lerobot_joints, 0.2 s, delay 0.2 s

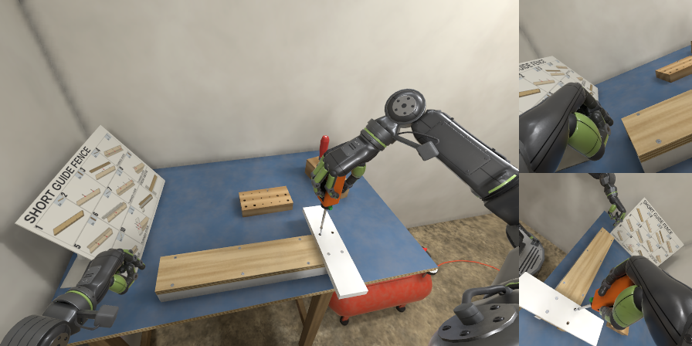R joints 21 75 -3 100 110 -90 -58, 383 -388 1056, 3 0 -100, 26 97 0, 22, tips 4 27 122, 20 50 119, 4 77 126, -12 80 121, -30 69 110. L joints 15 30 -31 110 31 -37 24, 507 73 908, 30 -47 -83, -85 26 -46, 0, tips 21 -44 80, 17 -48 124, 6 -44 75, -10 -40 66, -22 -38 59. Torso joints 469. Base. Camera 98 -40 1449, 69 -35 -63, -45 -89 0
{"right_j1.pos": 20.6, "right_j2.pos": 74.6, "right_j3.pos": -2.6, "right_j4.pos": 100.0, "right_j5.pos": 110.4, "right_j6.pos": -90.4, "right_j7.pos": -58.5, "right_grip.pos": 23, "right_thumb_x.pos": 3.6, "right_thumb_y.pos": 26.9, "right_thumb_z.pos": 122.3, "right_index_x.pos": 20.5, "right_index_y.pos": 50.4, "right_index_z.pos": 119.5, "right_middle_x.pos": 3.6, "right_middle_y.pos": 77.5, "right_middle_z.pos": 125.7, "right_ring_x.pos": -12.5, "right_ring_y.pos": 79.9, "right_ring_z.pos": 121.2, "right_little_x.pos": -29.8, "right_little_y.pos": 69.1, "right_little_z.pos": 109.8, "left_j1.pos": 14.6, "left_j2.pos": 30.0, "left_j3.pos": -30.7, "left_j4.pos": 109.5, "left_j5.pos": 31.1, "left_j6.pos": -37.3, "left_j7.pos": 23.5, "left_grip.pos": 0, "left_thumb_x.pos": 21.2, "left_thumb_y.pos": -44.3, "left_thumb_z.pos": 80.4, "left_index_x.pos": 17.4, "left_index_y.pos": -47.6, "left_index_z.pos": 124.1, "left_middle_x.pos": 6.1, "left_middle_y.pos": -43.6, "left_middle_z.pos": 74.7, "left_ring_x.pos": -9.8, "left_ring_y.pos": -40.2, "left_ring_z.pos": 66.4, "left_little_x.pos": -22.3, "left_little_y.pos": -38.5, "left_little_z.pos": 59.4, "t1.pos": 468.6, "forward.pos": 0.0, "left.pos": 0.0, "turn_left.pos": 0.0}

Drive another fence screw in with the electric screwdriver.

{"right_j1.pos": 20.8, "right_j2.pos": 74.6, "right_j3.pos": -2.7, "right_j4.pos": 99.9, "right_j5.pos": 110.4, "right_j6.pos": -90.6, "right_j7.pos": -58.4, "right_grip.pos": 8, "right_thumb_x.pos": 9.2, "right_thumb_y.pos": 67.0, "right_thumb_z.pos": 103.7, "right_index_x.pos": 20.0, "right_index_y.pos": 48.9, "right_index_z.pos": 118.7, "right_middle_x.pos": 4.8, "right_middle_y.pos": 54.3, "right_middle_z.pos": 117.9, "right_ring_x.pos": -10.9, "right_ring_y.pos": 71.6, "right_ring_z.pos": 119.9, "right_little_x.pos": -26.1, "right_little_y.pos": 67.2, "right_little_z.pos": 109.6, "left_j1.pos": 14.6, "left_j2.pos": 30.0, "left_j3.pos": -30.7, "left_j4.pos": 109.5, "left_j5.pos": 31.1, "left_j6.pos": -37.4, "left_j7.pos": 23.5, "left_grip.pos": 0, "left_thumb_x.pos": 21.7, "left_thumb_y.pos": -44.4, "left_thumb_z.pos": 80.0, "left_index_x.pos": 16.6, "left_index_y.pos": -47.2, "left_index_z.pos": 124.6, "left_middle_x.pos": 6.1, "left_middle_y.pos": -43.0, "left_middle_z.pos": 74.9, "left_ring_x.pos": -9.9, "left_ring_y.pos": -40.3, "left_ring_z.pos": 66.7, "left_little_x.pos": -21.8, "left_little_y.pos": -38.4, "left_little_z.pos": 60.1, "t1.pos": 468.5, "forward.pos": 0.0, "left.pos": 0.0, "turn_left.pos": 0.0}
